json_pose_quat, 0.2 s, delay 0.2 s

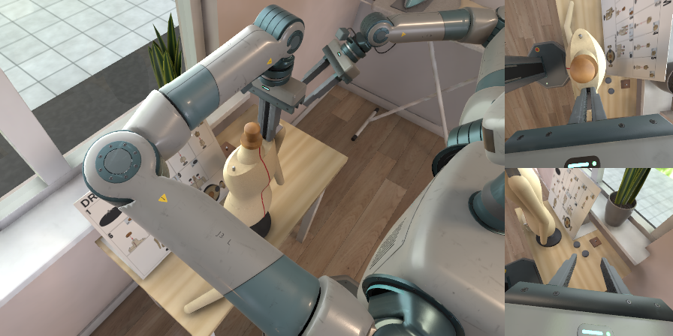R 526 -329 272, 41 53 -74, 79 -62 0, 59. L 471 -60 368, 0 0 -100, 100 2 0, 10. Base. Camera 194 383 948, 34 -48 -81, -79 -62 4
{"right": {"position": [0.526, -0.329, 0.272], "rotation": [0.158, -0.840, -0.408, -0.322], "gripper": 0.059}, "left": {"position": [0.471, -0.060, 0.368], "rotation": [0.000, 0.702, 0.713, 0.001], "gripper": 0.010}, "base": [0.000, 0.000, 0.000]}

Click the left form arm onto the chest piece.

{"right": {"position": [0.526, -0.329, 0.273], "rotation": [0.157, -0.840, -0.408, -0.322]}, "left": {"position": [0.397, -0.018, 0.368], "rotation": [-0.024, 0.637, 0.770, 0.020], "gripper": 0.013}}
